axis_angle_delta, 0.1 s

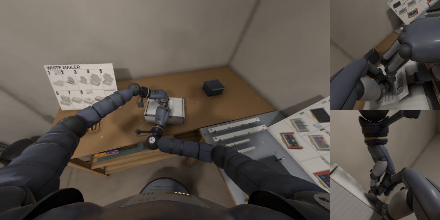R 544 8 103, 80 -33 -50, 52 -3 85, 18, tips 16 29 124, 23 62 126, 8 62 125, -10 41 62, -22 39 57. L 594 6 91, 9 -35 -93, -18 92 -36, 0, tips 15 -50 121, 21 -54 125, 6 -49 123, -10 -43 56, -22 -42 51. Base. Head 1 52. Camera 122 2 632, 62 1 -79, 1 -100 0

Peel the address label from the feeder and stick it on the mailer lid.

right position: 0.1 0.0 -0.2; rotation: 0.05 1.00 0.08 0.3; gripper: 2.2; thumb: -0.2 -0.4 0.1; index: 0.0 0.0 0.0; middle: -0.1 0.0 0.0; ring: 0.0 0.0 0.2; little: 0.1 0.0 0.2
left position: 0.0 0.0 -1.5; rotation: 0.54 0.83 -0.17 1.2; thumb: 0.5 -2.3 -1.3; index: -0.1 1.6 -0.8; middle: -0.1 1.4 -0.7; ring: 0.0 0.0 0.0; little: 0.0 0.0 0.0
base: 0.0 0.0 0.0
